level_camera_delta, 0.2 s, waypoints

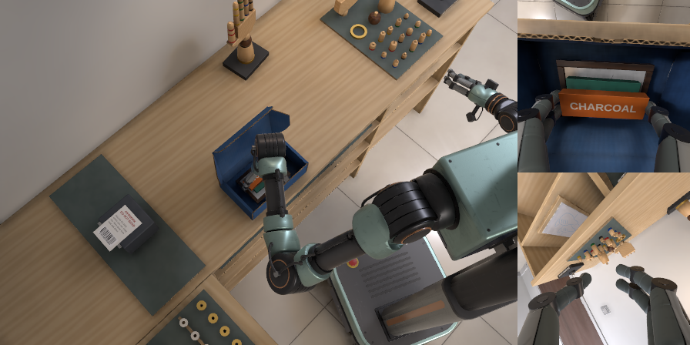R 582 1258 808, -43 40 81, -85 -47 -22, 34, tips 0 -26 146, 12 25 147, -12 25 147. L -1 1355 540, -9 99 10, -73 0 -68, 115, tips 0 66 147, 12 -65 147, -12 -66 147. Base. Camera 1402, -1 93 37, 100 1 0

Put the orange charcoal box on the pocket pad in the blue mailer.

R500500500500500500501t500500500i500500500m500501500 L500501500500500500496t500500500i500501500m500500500 B500500500
